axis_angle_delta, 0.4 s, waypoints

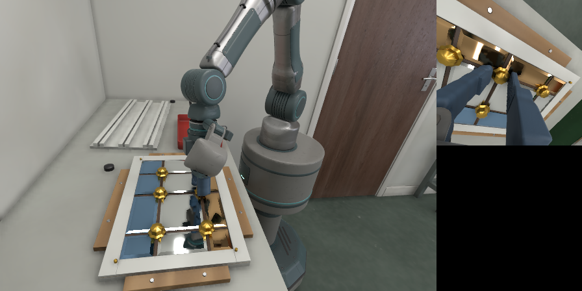R 383 369 38, -3 19 -98, -20 96 19, 33. Base. Camera 440 808 405, -17 -86 -48, -99 15 8

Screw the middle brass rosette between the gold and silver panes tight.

position: -1.0 -0.8 -0.1; rotation: 0.00 0.01 1.00 54.5
base: 0.0 0.0 0.0
